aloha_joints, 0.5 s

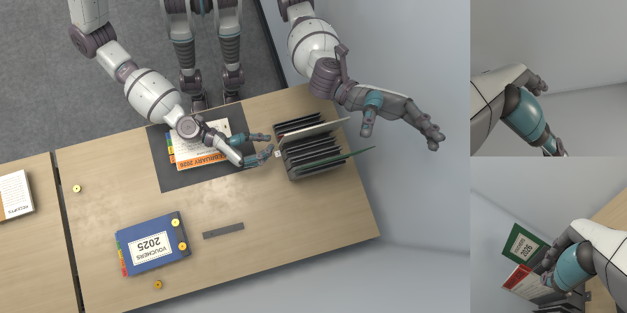R joints 9 21 -40 100 112 -21 -4, 477 150 148, -15 99 0, 99 15 -1, 10, tips 21 43 153, 30 73 155, 6 73 154. L joints 2 12 5 130 114 31 -3, 574 373 524, 81 -17 56, -22 -97 2, 119, tips 21 14 152, 30 -130 154, 6 -130 154. Torso joints 569. Base. Camera 703 12 1189, -19 3 -98, 13 99 1
[0.032, 0.213, 0.091, 2.266, 1.984, 0.542, -0.054, 1.00, 0.021, 0.014, 0.152, 0.030, -0.130, 0.154, 0.006, -0.130, 0.154, 0.163, 0.371, -0.690, 1.743, 1.955, -0.370, -0.071, 0.08, 0.021, 0.043, 0.153, 0.030, 0.073, 0.155, 0.006, 0.073, 0.154, 0.569, 0.000, 0.000, 0.000]

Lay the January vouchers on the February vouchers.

[0.032, 0.213, 0.092, 2.265, 1.982, 0.540, -0.052, 1.00, 0.021, 0.013, 0.152, 0.030, -0.130, 0.154, 0.006, -0.130, 0.154, 0.166, 0.349, -0.700, 1.731, 1.940, -0.363, -0.082, 0.08, 0.021, 0.043, 0.154, 0.030, 0.073, 0.155, 0.006, 0.073, 0.154, 0.569, 0.000, 0.000, 0.000]
